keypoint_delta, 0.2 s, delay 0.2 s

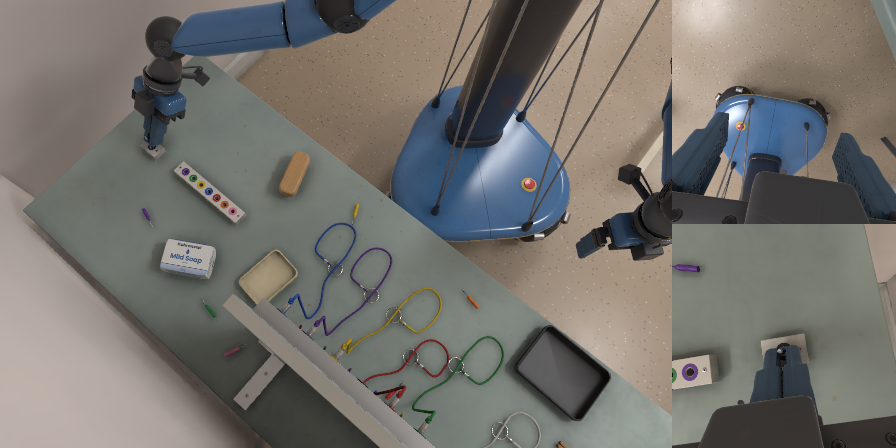R -368 960 514, -34 85 -41, -77 0 64, 6. L 493 901 265, 0 100 0, -100 0 -8, 94. Base. Camera 997, 0 95 32, 100 0 0

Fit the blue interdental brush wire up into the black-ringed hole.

R501505501503500496496500502 L500500500 B500500500
